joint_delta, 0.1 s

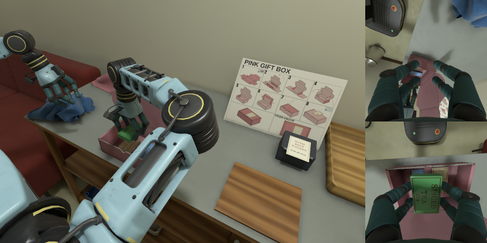R joints 110 14 -102 88 110 -85 -17, 455 -2 134, -1 -1 -100, 4 100 -1, 49, tips 19 -32 130, 19 33 131, -19 33 131, -19 -32 131. L joints 95 81 -77 119 109 -82 -114, 430 257 185, 19 -38 -91, 90 44 0, 26, tips 19 21 131, 19 -21 131, -19 -21 131, -19 21 131. Torso joints 603. Base. Camera 63 -389 614, 70 34 -63, 48 -88 5

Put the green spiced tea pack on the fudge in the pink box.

R469414499398488514455485t500513497i500479495m500480495r500520495 L500499500500500500501501t500500499i500500500m500500500r500500500 B500500500
